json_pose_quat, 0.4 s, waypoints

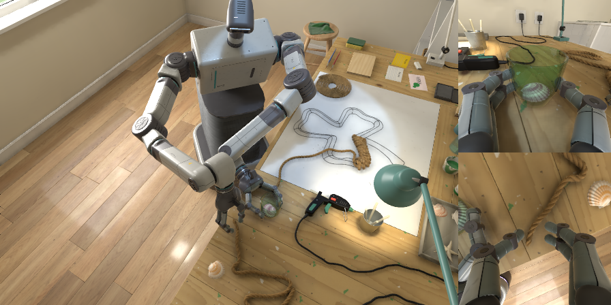R 840 -200 33, 35 8 -93, 42 -90 8, 32, tips 0 -25 146, 12 24 147, -12 24 146. L 816 -65 28, 93 34 -17, 34 -94 0, 62, tips 0 42 146, 12 -40 146, -12 -36 146. Camera 1262 -301 945, -62 14 -77, 26 96 -4
{"right": {"position": [0.840, -0.200, 0.033], "rotation": [0.002, 0.959, 0.219, 0.183], "gripper": 0.032, "thumb": [0.000, -0.025, 0.146], "index": [0.012, 0.024, 0.147], "middle": [-0.012, 0.024, 0.146]}, "left": {"position": [0.816, -0.065, 0.028], "rotation": [0.112, -0.755, -0.133, -0.633], "gripper": 0.062, "thumb": [0.000, 0.042, 0.146], "index": [0.012, -0.040, 0.146], "middle": [-0.012, -0.036, 0.146]}}

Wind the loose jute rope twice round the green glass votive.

{"right": {"position": [0.839, -0.202, 0.046], "rotation": [0.001, 0.987, 0.144, 0.066], "gripper": 0.033, "thumb": [0.000, -0.025, 0.145], "index": [0.012, 0.024, 0.146]}, "left": {"position": [0.816, -0.064, 0.029], "gripper": 0.048, "thumb": [0.000, 0.025, 0.143], "index": [0.012, -0.027, 0.145], "middle": [-0.012, -0.022, 0.144]}}
